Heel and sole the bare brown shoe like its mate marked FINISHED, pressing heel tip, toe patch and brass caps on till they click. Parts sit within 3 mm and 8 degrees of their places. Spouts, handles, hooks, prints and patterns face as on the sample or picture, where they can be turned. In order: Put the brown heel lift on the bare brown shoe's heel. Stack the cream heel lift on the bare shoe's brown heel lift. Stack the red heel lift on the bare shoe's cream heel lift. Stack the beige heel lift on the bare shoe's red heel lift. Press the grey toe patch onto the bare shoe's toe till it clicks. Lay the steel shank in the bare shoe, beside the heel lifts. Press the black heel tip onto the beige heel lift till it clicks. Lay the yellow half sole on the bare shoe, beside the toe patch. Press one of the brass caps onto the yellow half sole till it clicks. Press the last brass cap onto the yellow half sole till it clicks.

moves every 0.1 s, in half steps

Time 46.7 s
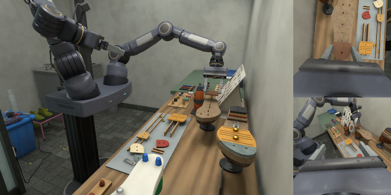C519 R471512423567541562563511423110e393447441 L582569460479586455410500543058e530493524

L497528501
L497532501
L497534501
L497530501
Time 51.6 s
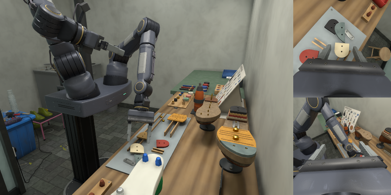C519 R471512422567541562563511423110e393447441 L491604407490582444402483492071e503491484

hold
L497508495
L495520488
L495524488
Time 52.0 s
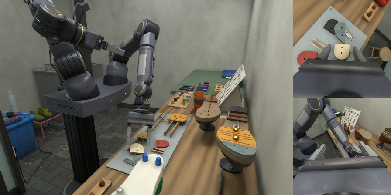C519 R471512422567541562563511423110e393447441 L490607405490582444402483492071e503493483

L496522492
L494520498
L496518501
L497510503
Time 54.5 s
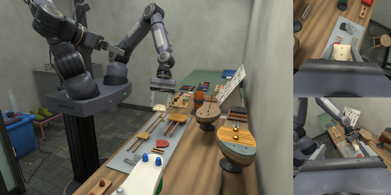C519 R471512422567541562563511423110e393447441 L516573429483581444402490516056e511471514

L576452572495514494500
L575462574495514494500
L579466575495516496500
L579472575497516497500
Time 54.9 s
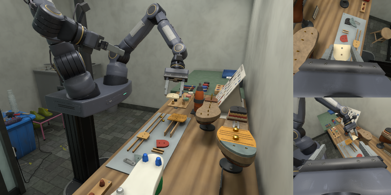C519 R471512422567541562563511423110e393447441 L532565444479580443404494527056e515469531

L579478575497514497500
L579482575495514496500
L581486577495514496500
L577490574495514496500
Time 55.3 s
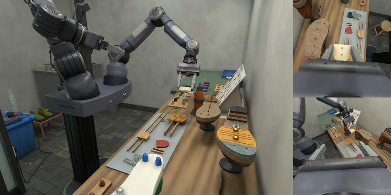C519 R471512423567541562563511423110e393447441 L549561460475578443407497537056e519472541

L573492569497512497500
L557496553497510497500e521526526
L537498537499508497500
L519498521
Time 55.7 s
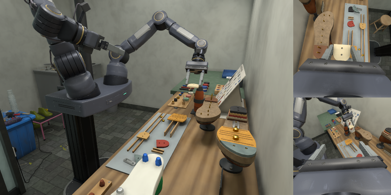C519 R471512423567541562563511423110e393446441 L561561471473578443410500543056e523477547

hold
hold
hold
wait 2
L496500499
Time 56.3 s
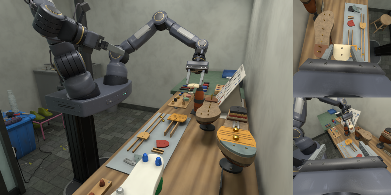C519 R471512423567541562563511423110e393446441 L561561471473578443410500543056e523477547

hold
hold
hold
L518500489
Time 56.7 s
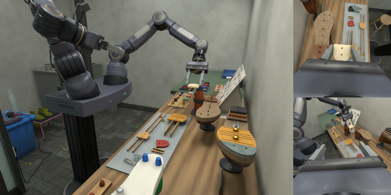C519 R471512423567541562563511423110e393446441 L561561470473578443410500543056e523477547

L541504477
L564508463
L574510456
L569510459
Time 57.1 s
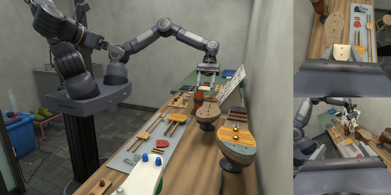C519 R471512423567541562563511423110e393446441 L573563463472578444410499543056e529487538

L554510469499500497500
L533512483
L513514492
L503516499
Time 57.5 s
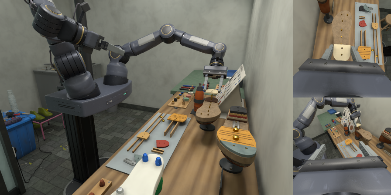C519 R471512423567541562563511423110e393446441 L581566459473578443410500544056e533496531

L500520500
L499526502
L499530502
L497532501
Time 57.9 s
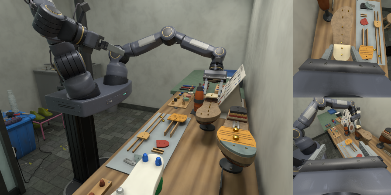C519 R471512423567541562563511423110e393446441 L581572459473578443410500543056e534499531

L497530501
L497518501
hold
hold
L497502501500500500515
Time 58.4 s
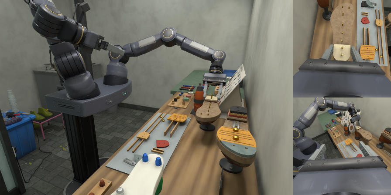C519 R471512423567541562563511423110e393446441 L581575459473578443410501543056e535501531

hold
hold
hold
hold
hold
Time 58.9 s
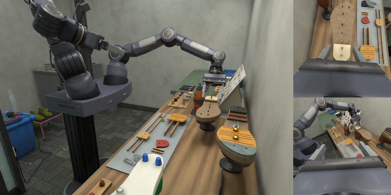C519 R471512423567541562563511423110e393446441 L581576459473578443410500543071e535501531

L490490497500498500500
L476476488500496500500
L452468472500494500500
L427470458498490499500
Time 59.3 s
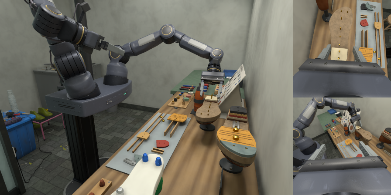C519 R471512423567541562563511423110e393446441 L576572456474578443409500541071e532495531

L410480447497486501500
L400488444497486501500
L402496444500486500500
L401502442500486500500
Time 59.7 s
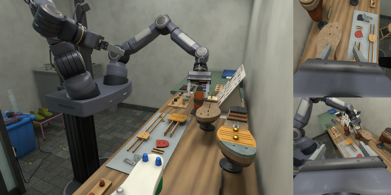C519 R471512423567541562563511423110e393446441 L557569444480577439405500532071e525482531

L404514445498486499500
L408528446497486501500e487492475
L411542449497486501500
L416556453498486499500
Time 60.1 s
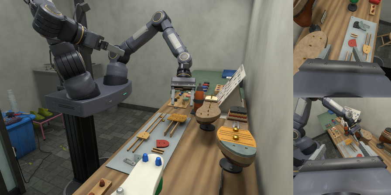C519 R471512422567541562563511423110e393447441 L537575432486576437402500521071e522480524

L427568458498486499500
L432582462498486499500
L445584468498486499500
L452586472498486499500
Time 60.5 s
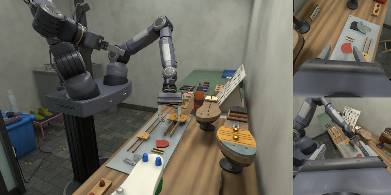C519 R471512422567541562563511423110e393447441 L523592423493576435401501511071e524489514

L460580479498488499500
L475560486500490500500
L487534494
L494512498
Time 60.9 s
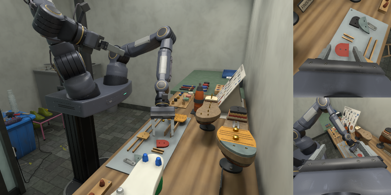C519 R471512422567541562563511423110e393447441 L517605420498575434400501504071e527501509

hold
hold
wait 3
L501498504
hold
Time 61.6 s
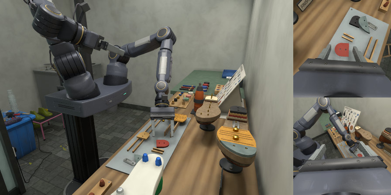C519 R471512422567541562563511423110e393447441 L517605420498575434400501504071e528502509

hold
hold
L498514493497498501500
L496530486
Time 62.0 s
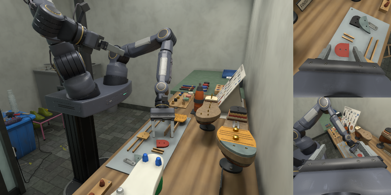C519 R471512422567541562563511423110e393447441 L517607419498575434400500504071e528503509

L497536489497498501500
L499530496
L499518502
L499504502
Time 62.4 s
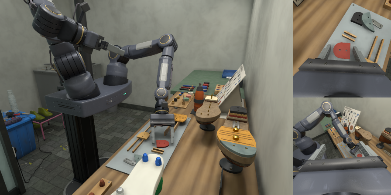C519 R471512422567541562563511423110e393447441 L517613418498574433400500503071e530511508

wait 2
L499498502500500500460
L499498502500500500460
L499498502500500500460
L499498502500500500460
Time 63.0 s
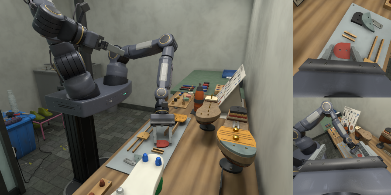C519 R471512422567541562563511423110e393447441 L517613418498575433400500503056e530511508

L499498502500500500490
L497498501500500500490
L501488503500496500490
L506468506500492500500
L513446510500484500500
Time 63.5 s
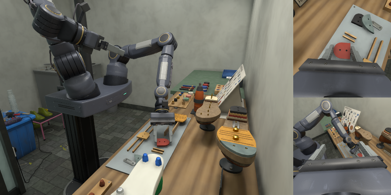C519 R471512422567541562563511423110e393447441 L518610418500575433400500500056e529508508

L521430513500474500500
L528418517500466500500e466412502
L531418520500464500500e458410501
L537416524500462500500
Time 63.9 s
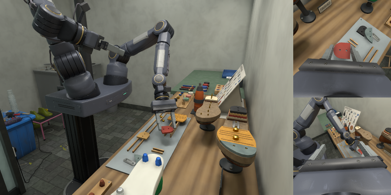C519 R471512422567541562563511423110e393446441 L523594421514575435402500478055e523491509

L542420528500462500500
L545424529501464498500
L551426533501464498500
L555432538500462500500
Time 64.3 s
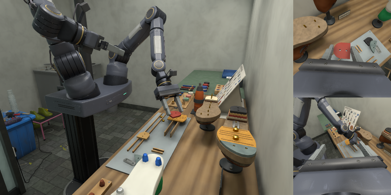C519 R471512422567541562563511423110e393447441 L533578427531574441412500453055e512474511

L562438542500462500500
L567446546501462498500
L569452549501464498500
L568464551500464500500
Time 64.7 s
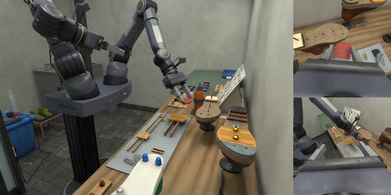C519 R471512422567541562563511423110e393447441 L547567436546574452427500431055e500464512

L574470552500462500500
L574478552500464500500
L572486552500466500500
L563490547500470500500
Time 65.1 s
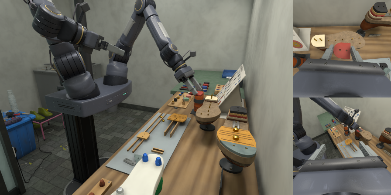C519 R471512422567541562563511423110e393447441 L562562446557574465448500415056e500462514

L544494535501478498500
L523498520501488498500
L510498509500494500500
hold
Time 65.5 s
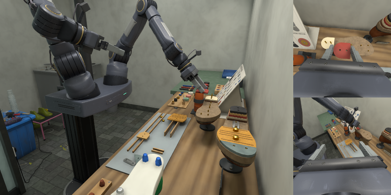C519 R471512422567541562563511423110e393447441 L569562451561574472457500409056e501463514

hold
hold
L518502516
L541506530
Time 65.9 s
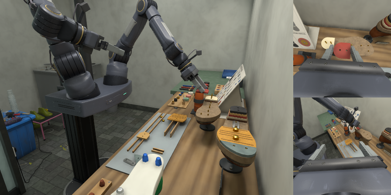C519 R471512422567541562563511423110e393447441 L570562452561574472458500409056e502464515

L560508542e523512513
L564508545499500497500e527514515
L551510537e525516514
L533512523e519514506
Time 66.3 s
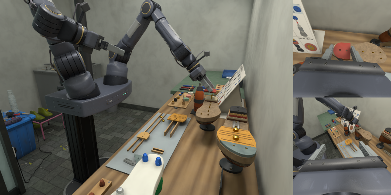C519 R471512422567541562563511423110e393447441 L582564460561574471457500409056e508466518

L515514513e510510495
L505516506e504508487
L497522501e500510479
L497526501e500512475
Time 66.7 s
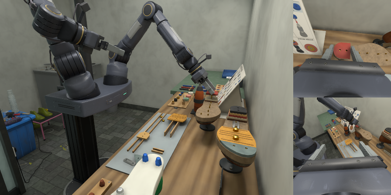C519 R471512422567541562563511423110e393447441 L585568462561574471458500409056e509469516

L497528501e500514473
L497530501e503516476
L497518501
hold
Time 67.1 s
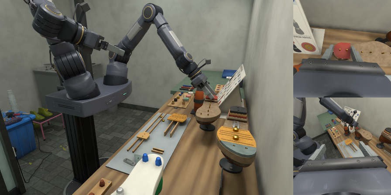C519 R471512422567541562563511423110e393447441 L584573461561574472458500409056e509471512

hold
L499502502499500502511
hold
hold
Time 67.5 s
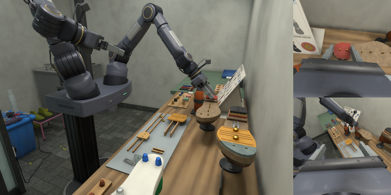C519 R471512422567541562563511423110e393447441 L584573461561574471457500409060e509471512

hold
L497494501
L490478499500504500500
L478462495500512500500
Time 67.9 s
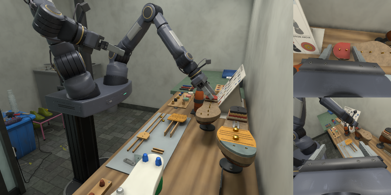C519 R471512422567541562563511423110e393447441 L584572461560574471457500410067e508470512

L456456486500522500500
L436462478500530500500
L422472474501536503500
L413480471501538503500e469472513
